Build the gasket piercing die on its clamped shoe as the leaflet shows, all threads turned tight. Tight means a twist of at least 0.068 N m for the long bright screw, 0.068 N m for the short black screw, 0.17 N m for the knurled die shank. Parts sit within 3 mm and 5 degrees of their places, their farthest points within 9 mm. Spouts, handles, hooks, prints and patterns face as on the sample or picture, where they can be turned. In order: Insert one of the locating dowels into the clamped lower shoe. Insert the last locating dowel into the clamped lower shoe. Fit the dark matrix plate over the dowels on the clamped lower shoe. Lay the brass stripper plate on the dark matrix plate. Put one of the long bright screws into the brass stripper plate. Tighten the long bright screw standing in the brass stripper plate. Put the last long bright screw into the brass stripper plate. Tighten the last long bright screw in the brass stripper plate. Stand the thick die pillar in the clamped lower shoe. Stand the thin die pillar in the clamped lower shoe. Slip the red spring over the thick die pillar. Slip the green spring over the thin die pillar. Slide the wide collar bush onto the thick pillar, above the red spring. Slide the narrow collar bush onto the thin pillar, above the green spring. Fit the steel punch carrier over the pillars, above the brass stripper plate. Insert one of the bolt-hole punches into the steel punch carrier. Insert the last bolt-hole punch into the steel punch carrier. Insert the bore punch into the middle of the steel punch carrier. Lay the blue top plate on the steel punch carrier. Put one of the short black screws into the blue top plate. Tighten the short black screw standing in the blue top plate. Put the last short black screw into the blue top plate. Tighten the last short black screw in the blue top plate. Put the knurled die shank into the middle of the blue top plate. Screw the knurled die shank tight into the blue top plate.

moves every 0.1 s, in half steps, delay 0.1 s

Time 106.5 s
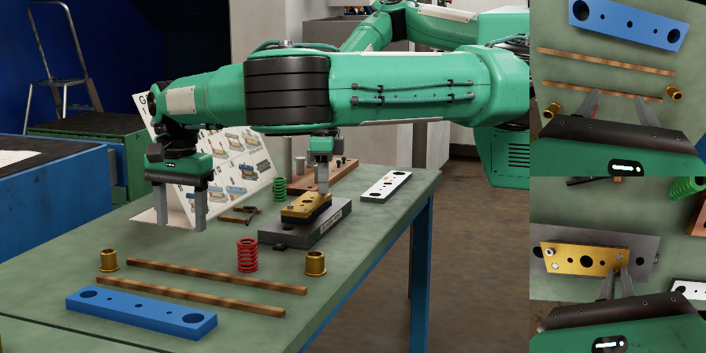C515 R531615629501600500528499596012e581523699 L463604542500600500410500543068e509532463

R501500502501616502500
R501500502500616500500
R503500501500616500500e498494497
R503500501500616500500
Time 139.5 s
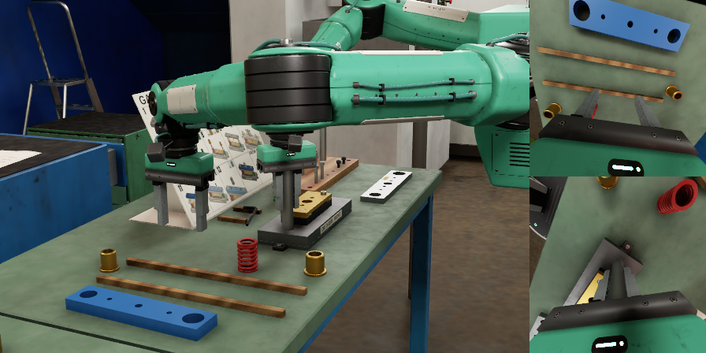C515 R510613594500600500406500467023e558519664 L464603542500600500410500543068e509532463

R501544502
R504540502
R504538502
R504536502
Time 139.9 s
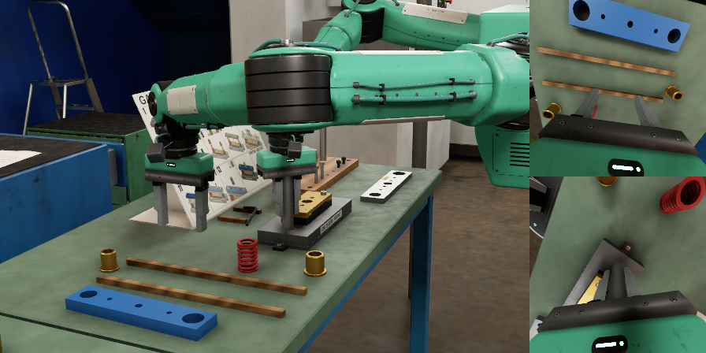C515 R510616594500600500406500467023e557521664 L464604542500600500410500543068e509532463

R504538502
hold
hold
R504518502
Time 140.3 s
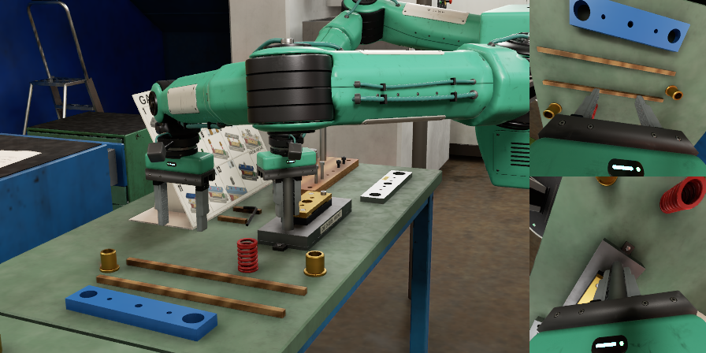C515 R510616594500600500406500467023e557522664 L464603542500600500410500543068e509532463

R504504502500500500511
R504500502
hold
hold
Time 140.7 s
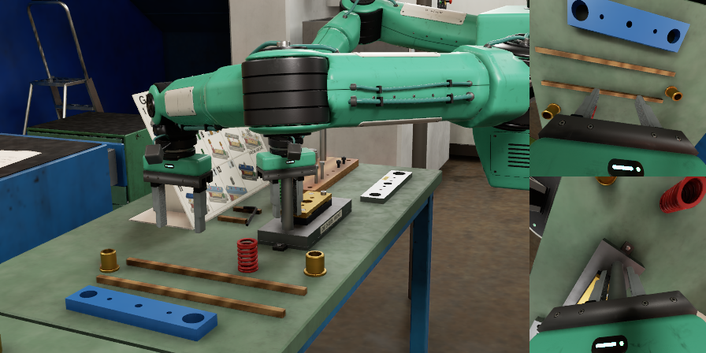C515 R510616594500600500406500467034e558521664 L463604542500600500410500543068e509532463

R504496499
R503484501
R501466502
R503444501
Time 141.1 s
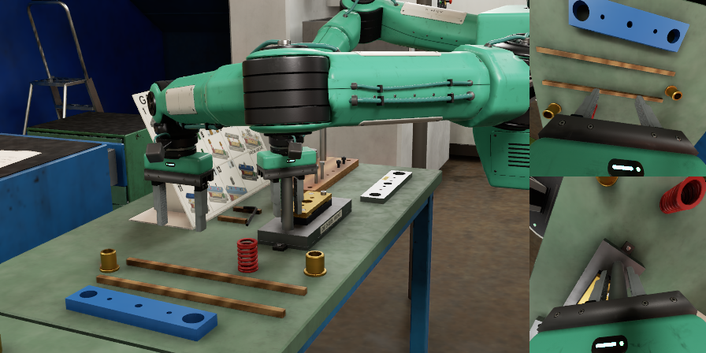C515 R510615594500600500406500467034e558520664 L463604542500600500410500543068e509532463

R504426499
R504416502
R506416508
R510432539
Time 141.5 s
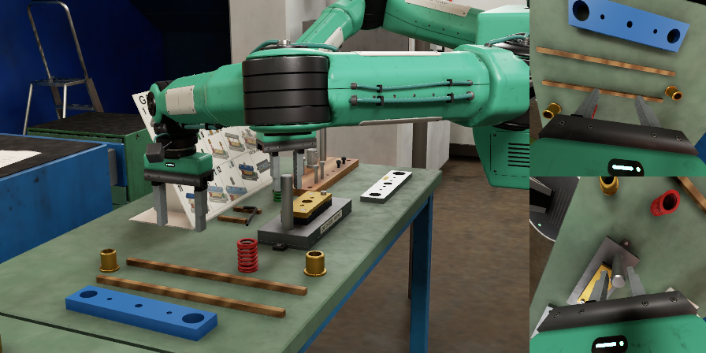C515 R510600594500600500405500467034e561512666 L463604542500600500410500543068e509532463

R517450575e541470557
R521466599
R523478605
R523484605
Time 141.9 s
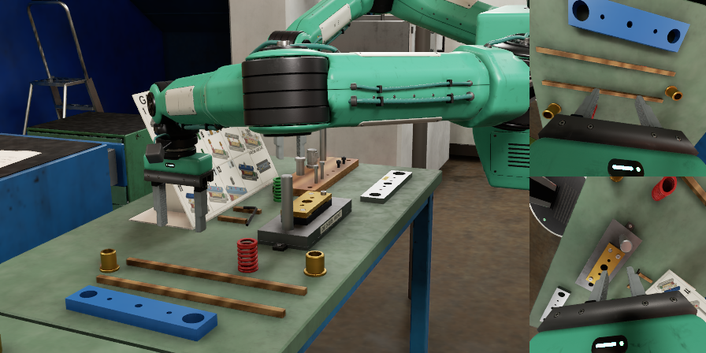C515 R513588608500600500406500467034e570505678 L463604542500600500410500543068e509532463

R523488605
R523490605
R523492605
R523494605
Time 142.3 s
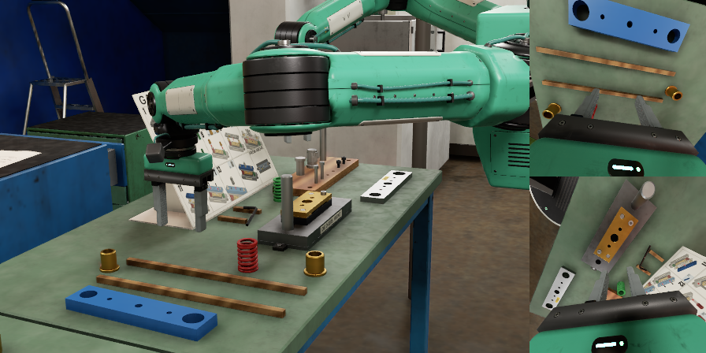C515 R517585632500600500406500467034e583505694 L463604542500600500410500543068e509532463

R521494606e562506552
R523494605e560508546
R523496605e558514543
R521498606e558516540
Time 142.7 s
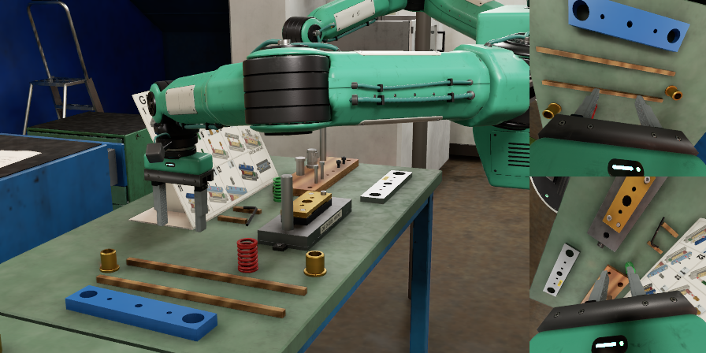C515 R522584656500600500406500467034e598506707 L463604542500600500410500543068e509532463

R521498606500500500500e555516535
R523498605e552516530
R523498605
R521500606
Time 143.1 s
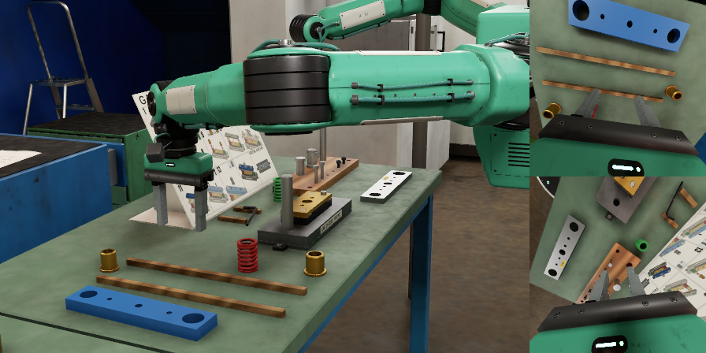C515 R527584679500600499406500467034e612510715 L463604542500600500410500543068e509532463

R523502605
R523502605
R521502606e531514513
R520504605e526510509
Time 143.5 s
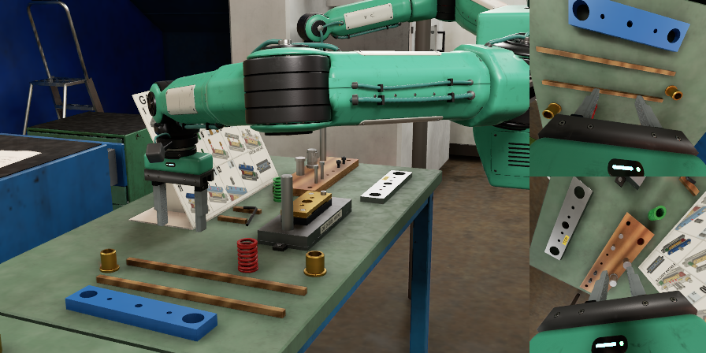C515 R531584703500600499406500467034e623514720 L463604542500600499410500543068e509532463

R522504604
R523506605
R522508604
R518512594
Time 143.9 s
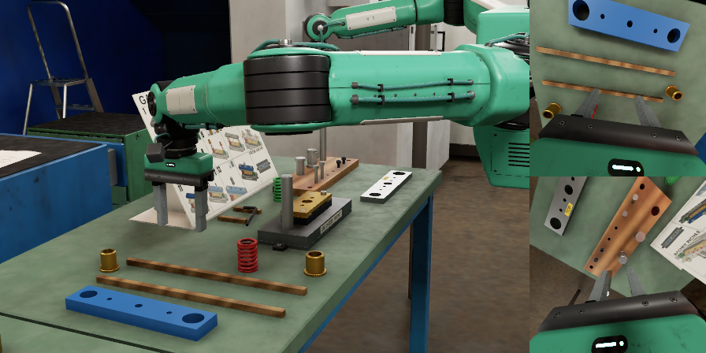C515 R536586727500600499406500467034e629517723 L463604542500600499410500543068e509532463

R516512581
R512510554
R508506530
R505502514
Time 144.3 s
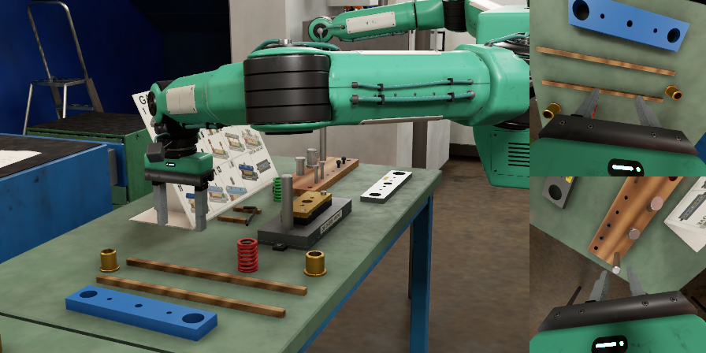C515 R540589745500600499406500467034e630521724 L463604542500600499410500543068e509532463

hold
hold
hold
hold
hold
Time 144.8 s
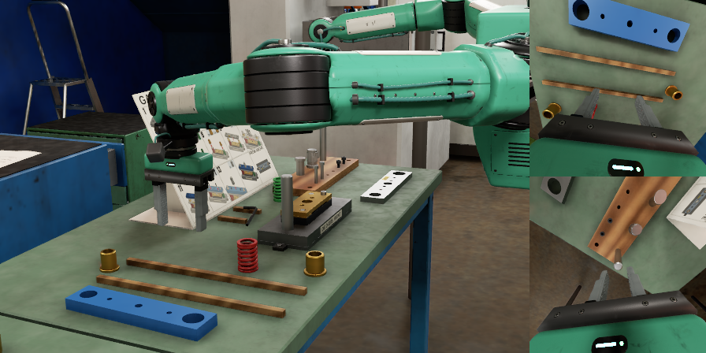C515 R540589747500600500406500467034e630522724 L463604542500600499410500543068e509532463

R499498496
hold
R502498496
hold
hold
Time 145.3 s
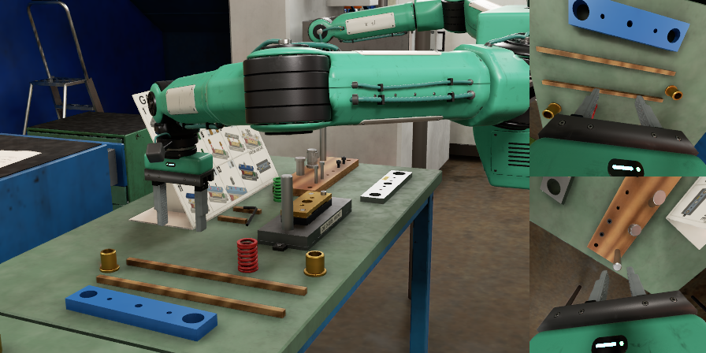C515 R540589747500600500406500467034e630522724 L463604542500600499410500543068e509532463

R502514499
R502534499e487508499
R503552501e483512500
R502564499
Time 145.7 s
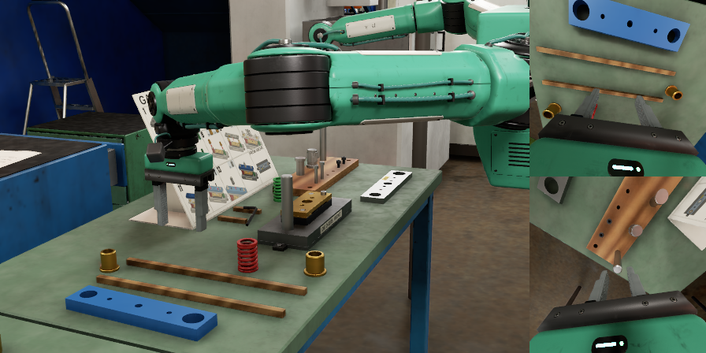C515 R540593747500600500406500467034e630522724 L464604542500600499410500543068e509532463

R502570499
R502570499
R502558499
R502542499
